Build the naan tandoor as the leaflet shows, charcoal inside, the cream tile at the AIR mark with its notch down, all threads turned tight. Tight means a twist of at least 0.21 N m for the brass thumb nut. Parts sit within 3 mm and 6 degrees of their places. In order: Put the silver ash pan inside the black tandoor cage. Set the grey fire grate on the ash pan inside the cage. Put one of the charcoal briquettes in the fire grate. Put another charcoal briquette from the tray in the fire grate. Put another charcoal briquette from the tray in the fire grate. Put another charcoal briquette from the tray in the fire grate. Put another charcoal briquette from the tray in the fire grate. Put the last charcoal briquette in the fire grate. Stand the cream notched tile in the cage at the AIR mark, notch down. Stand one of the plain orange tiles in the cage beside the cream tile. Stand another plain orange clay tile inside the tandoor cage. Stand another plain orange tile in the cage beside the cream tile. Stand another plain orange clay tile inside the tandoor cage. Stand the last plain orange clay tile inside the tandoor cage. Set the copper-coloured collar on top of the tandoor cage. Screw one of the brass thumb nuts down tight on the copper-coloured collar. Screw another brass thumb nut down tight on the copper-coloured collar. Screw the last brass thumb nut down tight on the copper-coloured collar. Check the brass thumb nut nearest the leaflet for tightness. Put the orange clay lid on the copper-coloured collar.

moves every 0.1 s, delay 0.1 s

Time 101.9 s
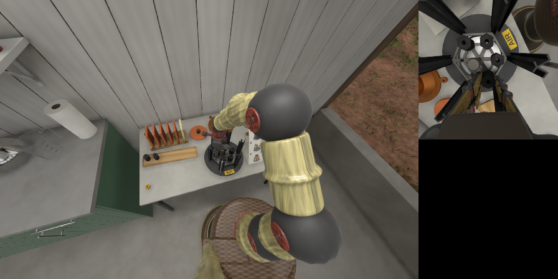C557 R511701357501600500474500403031e530549296

R501504499
R501504499
R501504499
R501505499
R501504499
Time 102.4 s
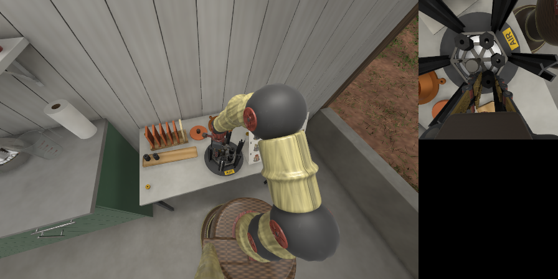C557 R511704357501600500474500403031e529550298

R501504499
R501504499
R501504498
R501498499
hold
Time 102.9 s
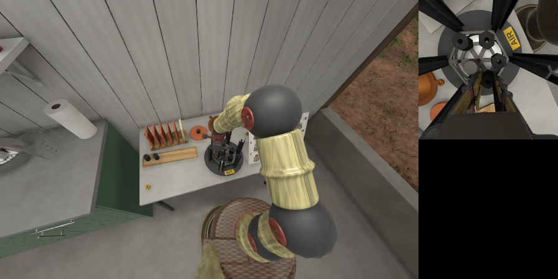C557 R511706357501600500474500403031e529551300

hold
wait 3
R501498499500500500511
hold
hold
hold
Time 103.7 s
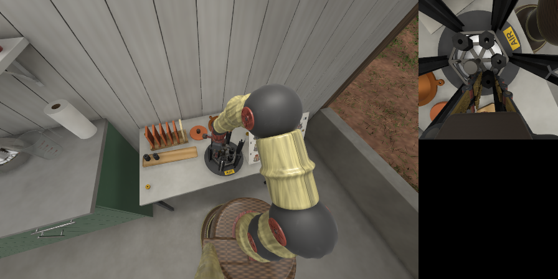C557 R511706357501600500474500403031e529551299

hold
hold
hold
hold
R501487499
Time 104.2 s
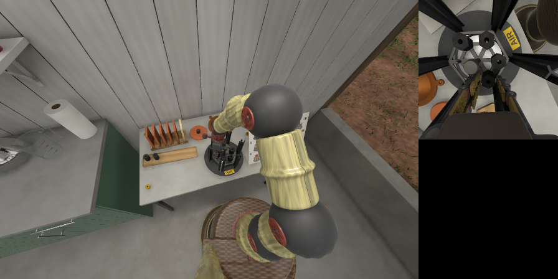C557 R511706357501600500474500403043e529551299

R501473499
R500457499
R501448498
R501442500
R498442500
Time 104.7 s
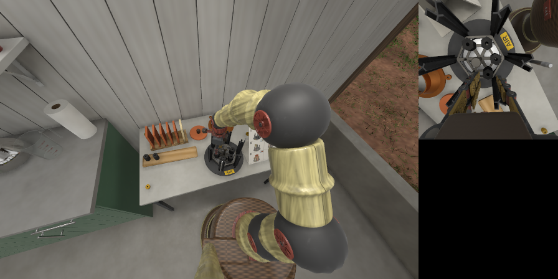C557 R511686357501600500474501403043e533542287

R485450500499499500500
R469461500499497500500
R454479500499496500500
R446494501500496500500
R443506500499495500500
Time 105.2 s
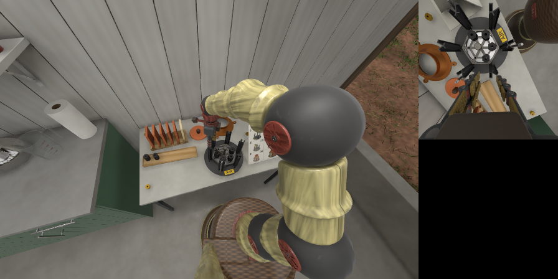C557 R494671357501600500479500402043e529539282

R443509500500495501500
R444511499500495502500
R444512499500495502500
R444513500500494501500
R443514500500494501500
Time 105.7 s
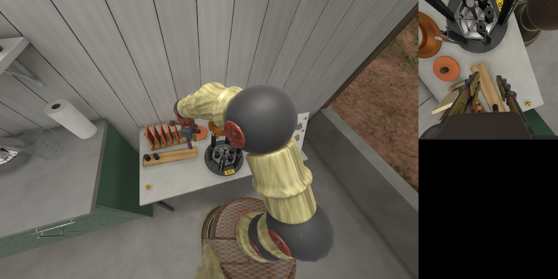C557 R466676358501600500488500401043e515545289

R443514500500494501500
R444514500500495501500
R444514500501495502500
R444514500501495502500
R445514500500494501500
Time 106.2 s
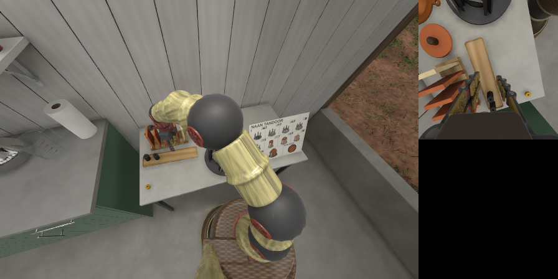C557 R438684358501600500497500400043e499555296

R445516500500495501500
R446520500500495501500
R448523499501495502500
R454529499501496502500
R462533499501497502500
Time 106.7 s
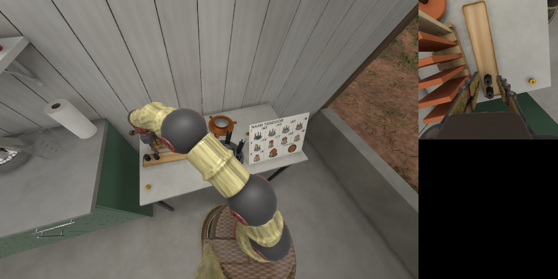C557 R412695358501600500506500400043e482571301

R477533499500497501500
R491527500
R499515500
hold
hold
